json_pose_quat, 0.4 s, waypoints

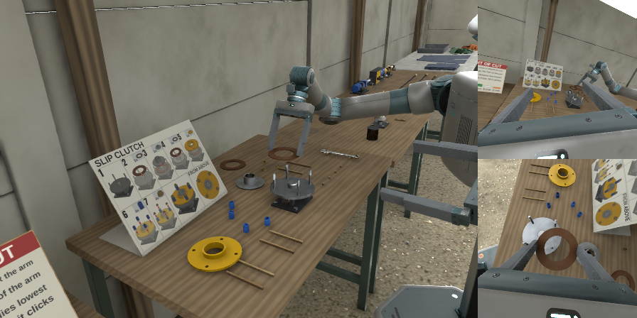R 646 -70 165, 23 40 -89, 87 -49 0, 103. L 424 458 332, 76 -65 -7, -58 -72 38, 128. Base. Camera 646 1095 628, 13 -91 -39, -99 -11 -5
{"right": {"position": [0.646, -0.070, 0.165], "rotation": [0.119, -0.839, -0.489, -0.207], "gripper": 0.103}, "left": {"position": [0.424, 0.458, 0.332], "rotation": [0.355, 0.722, -0.115, 0.582], "gripper": 0.128}, "base": [0.000, 0.000, 0.000]}

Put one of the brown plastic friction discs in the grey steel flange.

{"right": {"position": [0.640, -0.052, 0.158], "rotation": [0.123, -0.837, -0.491, -0.206], "gripper": 0.093}, "left": {"position": [0.424, 0.457, 0.332], "rotation": [0.354, 0.722, -0.115, 0.583]}}
